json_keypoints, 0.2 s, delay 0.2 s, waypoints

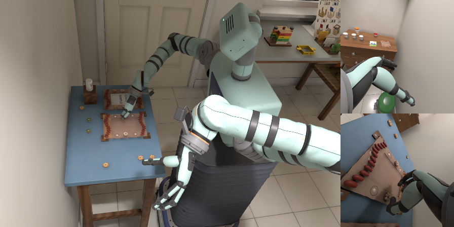R 439 -230 29, 36 -14 -92, 36 93 0, 22, tips 14 16 90, 14 63 92, 5 37 62. L 425 411 479, 83 -2 -55, 16 -95 28, 81, tips 13 10 103, 18 -89 104, 3 -89 105. Base. Camera 512 721 1023, -22 -67 -71, -98 17 13
{"right": {"points": [395.3, -213.1, 139.8, 431.6, -249.2, 29.3, 446.4, -210.3, 29.3], "thumb": [13.6, 15.6, 90.4], "index": [13.9, 62.8, 91.7], "middle": [5.5, 36.9, 61.9]}, "left": {"points": [324.7, 413.7, 544.9, 432.8, 363.4, 492.8, 416.9, 458.7, 464.9], "thumb": [12.7, 10.3, 103.3], "index": [17.8, -89.0, 104.3], "middle": [3.4, -89.5, 105.3]}, "base": [0.0, 0.0, 0.000]}

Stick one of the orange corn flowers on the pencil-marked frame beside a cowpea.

{"right": {"points": [379.2, -131.7, 161.9, 414.4, -166.8, 50.7, 429.5, -127.9, 51.0], "thumb": [13.6, 16.1, 90.4], "index": [13.9, 62.9, 91.7], "middle": [5.5, 36.9, 62.1]}, "left": {"points": [325.0, 415.3, 544.2, 432.9, 364.5, 492.3, 417.5, 459.8, 464.3]}, "base": [0.2, 0.7, 0.000]}
